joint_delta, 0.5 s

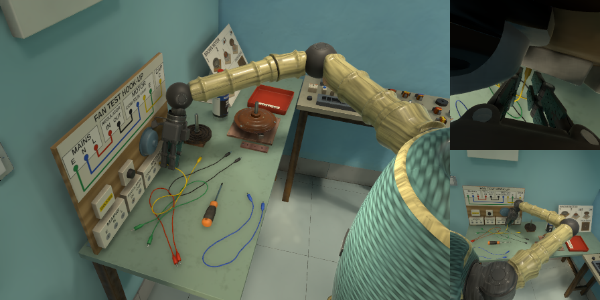R joints 92 47 80 95 -73 -66 33, 792 -159 65, -2 38 -93, 18 -91 -37, 20. Torso joints 525. Camera 234 491 835, 36 -67 -65, -87 -49 2

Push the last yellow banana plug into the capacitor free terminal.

R521539508548456475657508 T505
